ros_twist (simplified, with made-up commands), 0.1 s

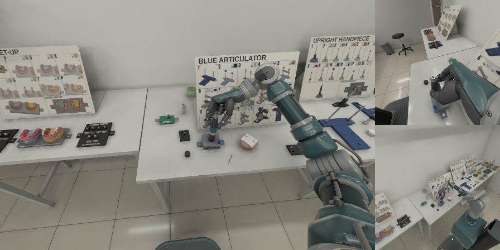R 471 -141 125, -58 36 -73, 54 84 0, 11, tips 17 29 125, 15 65 125, 7 45 62, -10 42 56, -22 42 51. Base. Head -6 49. Camera 131 -11 519, 65 -6 -75, -10 -100 0

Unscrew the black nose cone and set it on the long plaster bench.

twist: {linear: {x: -0.004, y: -0.006, z: 0.042}, angular: {x: -0.33, y: -0.37, z: -1.22}}
gripper: {position: 0.011}
thumb: {thumb_x: 0.008, thumb_y: -0.014, thumb_z: -0.004}
index: {index_x: -0.002, index_y: 0.013, index_z: -0.006}
middle: {middle_x: 0.000, middle_y: 0.000, middle_z: 0.000}
ring: {ring_x: 0.000, ring_y: 0.000, ring_z: 0.000}
little: {little_x: 0.000, little_y: 0.000, little_z: 0.000}
cmd_vel: {linear: {x: 0.003, y: 0.002}, angular: {z: 0.00}}
head: {pan: 0.00, tilt: 0.00}
